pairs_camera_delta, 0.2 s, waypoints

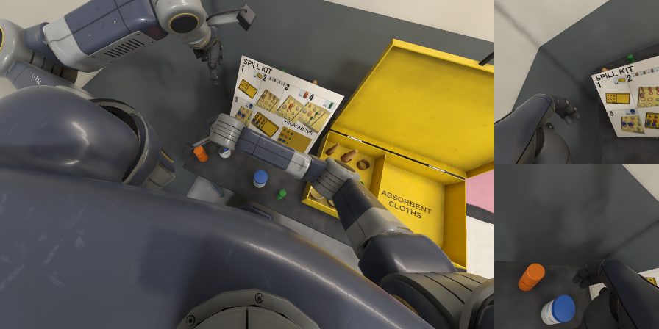R -116 -85 613, 0 36 93, -50 -81 31, 70, tips 15 4 125, 24 89 126, 7 89 126, -10 40 66, -22 39 60. L -87 -267 465, 0 36 93, 0 93 -36, 66, tips 15 -6 124, 24 -87 125, 7 -87 125, -10 -40 66, -21 -39 60. Base. Head 25 69. Camera 721, 0 -36 -93

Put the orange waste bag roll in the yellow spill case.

R: position x=-43 y=-4 z=+7 rotation rx=+0.3 ry=-1.2 rz=-3.3 grip=-1 thumb thumb_x=+0 thumb_y=+0 thumb_z=+0 index index_x=+0 index_y=+0 index_z=+0 middle middle_x=+0 middle_y=+0 middle_z=+0 ring ring_x=+0 ring_y=+0 ring_z=+0 little little_x=+0 little_y=+0 little_z=+0 | L: position x=+0 y=+0 z=+0 thumb thumb_x=+0 thumb_y=+0 thumb_z=+0 index index_x=+0 index_y=+0 index_z=+0 middle middle_x=+0 middle_y=+0 middle_z=+0 ring ring_x=+0 ring_y=+0 ring_z=-1 little little_x=+0 little_y=+0 little_z=+0 | base forward=+0 left=+0 turn_left=+0.0
